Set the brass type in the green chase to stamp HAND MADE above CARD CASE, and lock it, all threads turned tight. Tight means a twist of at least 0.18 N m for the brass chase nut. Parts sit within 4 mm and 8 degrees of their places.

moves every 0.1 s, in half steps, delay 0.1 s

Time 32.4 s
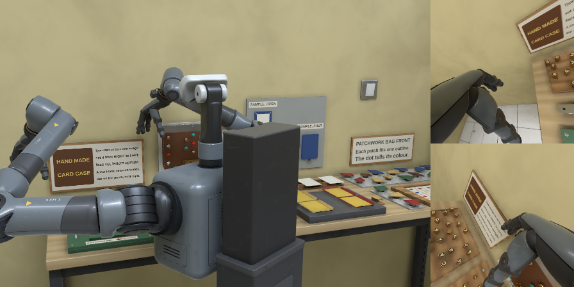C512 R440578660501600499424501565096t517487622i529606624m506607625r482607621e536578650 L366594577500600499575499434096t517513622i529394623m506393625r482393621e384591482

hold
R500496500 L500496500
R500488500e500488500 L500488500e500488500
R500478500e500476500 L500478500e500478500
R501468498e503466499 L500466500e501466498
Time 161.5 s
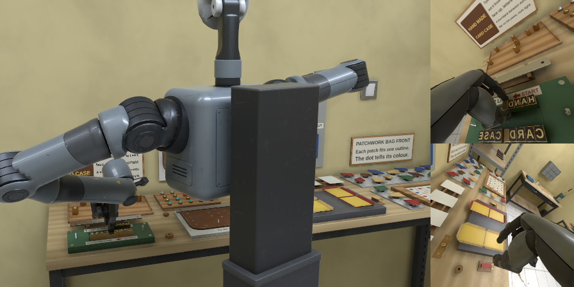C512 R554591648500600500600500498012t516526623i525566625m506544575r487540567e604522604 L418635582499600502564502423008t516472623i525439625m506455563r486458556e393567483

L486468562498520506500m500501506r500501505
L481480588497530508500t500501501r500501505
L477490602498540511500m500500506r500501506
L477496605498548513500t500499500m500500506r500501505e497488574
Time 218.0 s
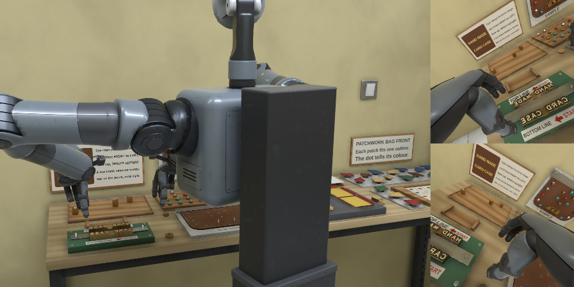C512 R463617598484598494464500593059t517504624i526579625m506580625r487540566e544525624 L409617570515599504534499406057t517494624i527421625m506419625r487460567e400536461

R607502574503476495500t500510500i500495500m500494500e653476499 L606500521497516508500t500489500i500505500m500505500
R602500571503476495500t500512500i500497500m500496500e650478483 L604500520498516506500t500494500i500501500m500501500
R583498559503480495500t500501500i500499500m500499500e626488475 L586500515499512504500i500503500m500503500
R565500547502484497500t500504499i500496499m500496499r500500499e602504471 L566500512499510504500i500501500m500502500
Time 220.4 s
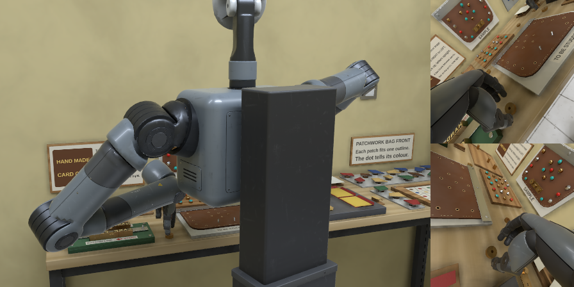C512 R549637658500600500410500544036t517520623i526573625m506573624r487540567e609524601 L465637581500600500502500400036t517480623i526427624m506427624r487460567e416595481

hold
hold
R499502497t500505500i500495500m500496500 L500502500t500496500i500504500m500504500
R497506493t500504500i500497500m500498500 L502506501t500495500
R497510491t500502500 L506512502t500499500i500499500m500499500
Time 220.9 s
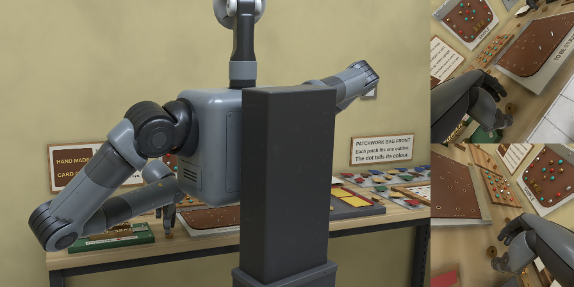C512 R549637657500600500410500544032t517523623i526571625m506571625r487540567e609524601 L465637581500600500502500400032t517478623i526429624m506429624r487460567e416595481

R495514490t500502500i500498500m500499500 L506516502t500496500i500501500m500501500r500500499
R497518493t501507499i500495499m500496499r500500498 L504516501t500499500i500502500r500501500
R499518497t500501500i500498500m500499500r500499500 L502516501t500497500i500502500r500500499
R500514500i500501500m500499500r500500501 L500514500t501491498i500505499m500505499r500500498
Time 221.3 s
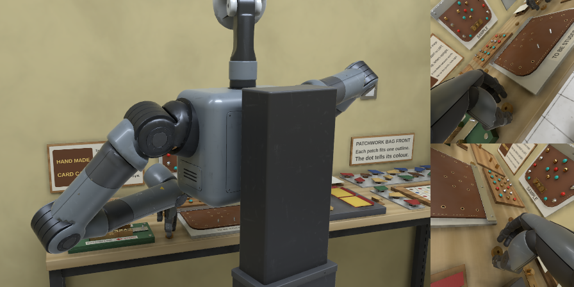C512 R548641656500600500410500544024t517527623i525567624m506568624r487540566e608525602 L466641581500600500502500400028t517475623i526430624m506431624r487460566e418597481

R498510499i500498500m500498500r500500501 L500510500t500499500i500501500m500501500r500499500
R500506500i500495500m500496500 Lt500496499i500502499m500502499r500499500
R500504500m500496500 L500502500t500492498i500504499m500504499r500500497
Ri500495500m500496500 L500502500t500495499i500502500m500502500r500500497
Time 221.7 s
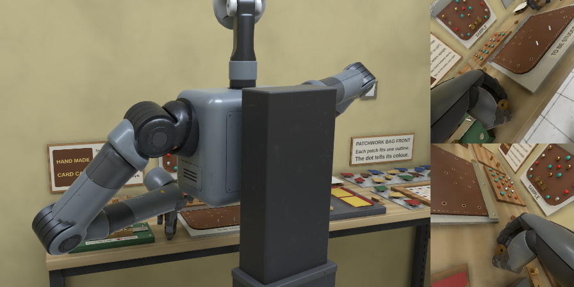C512 R548643655500600500410500544023t517525623i525564625m506566624r487540567e607526603 L466642581500600500501500400021t517471623i525433624m506433624r487459565e418597480

Ri500495500m500496500 Lt500497500m500502500r500500497
Ri500495500m500496500 Lt500496499i500502500r500500497
Ri500500499m500495500 Lt501494499m500504499
Rt500505499i500498499m500500499 Lt501493498i500504499m500504498r500500497
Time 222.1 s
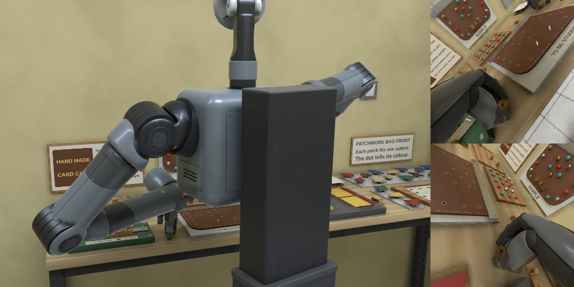C512 R548643655500600500410500544020t517524624i525560625m506561625r487540567e607526603 L466642581500600500502500400019t517469623i525434624m506433624r487459561e418597480

R502500501t501511498i500496499m500498499r500500498 L498500499t501491498m500505498
R502490501t502517496i499492498m500496497r500500497 L500490500t501490497i500505499r500499497
R500476500t502516496i499491497m500493497r500500497 L500476500
R498452499t501516496i499490497m500492497r500500497 L500452500t501488496i499507498m500507498e486488510
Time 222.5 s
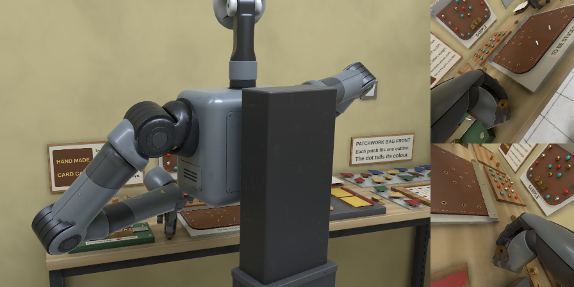C512 R548641656500600500410500544018t517527623i525560625m506562624r487540565e608525602 L466641581500600499502499400018t518469623i525434624m506434624r487459558e418596481

R496430495r500500497 L497432498500496500500t501489497r500499499e484484513
R483410486r500500497 L482412495500488500500e483482511
R462404470500498500500t502516496r500500497 L459404493500482500500e479478503
R431426452 L423426483500474500500e473468475
